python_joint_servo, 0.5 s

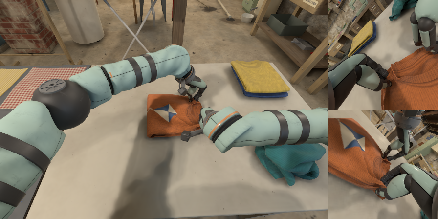R joints 76 60 -67 135 76 -120 138, 482 -149 17, 8 -2 -100, 98 -17 9, 2, tips 12 32 104, 17 47 104, 3 47 104. L joints 102 14 -76 50 114 -61 -3, 605 -144 19, -1 5 -100, -30 95 5, 2, tips 11 -29 105, 19 -42 105, 4 -44 106. Torso joints 140. Base. Head -3 35. Camera 218 -6 441, 63 -4 -78, -5 -100 1
right.servo_j([1.318, 1.041, -1.162, 2.348, 1.319, -2.092, 2.413])
right.gripper.move(0.002)
right.move_thumb(0.012, 0.032, 0.104)
right.move_index(0.017, 0.047, 0.104)
right.move_middle(0.003, 0.047, 0.104)
left.servo_j([1.773, 0.237, -1.322, 0.869, 1.998, -1.063, -0.056])
left.gripper.move(0.002)
left.move_thumb(0.011, -0.029, 0.105)
left.move_index(0.019, -0.042, 0.105)
left.move_middle(0.004, -0.044, 0.106)
torso.move(0.140)
base.move(0.000, 0.000, 0.000)
head.move(-0.052, 0.618)

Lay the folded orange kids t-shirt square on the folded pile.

right.servo_j([1.442, 1.025, -1.168, 2.345, 1.524, -2.212, 2.482])
right.gripper.move(0.000)
right.move_thumb(0.015, 0.050, 0.097)
right.move_index(0.017, 0.038, 0.101)
right.move_middle(0.004, 0.041, 0.102)
left.servo_j([1.765, 0.336, -1.280, 1.006, 1.984, -1.016, -0.033])
left.gripper.move(0.000)
left.move_thumb(0.015, -0.050, 0.097)
left.move_index(0.016, -0.029, 0.099)
left.move_middle(0.004, -0.034, 0.101)
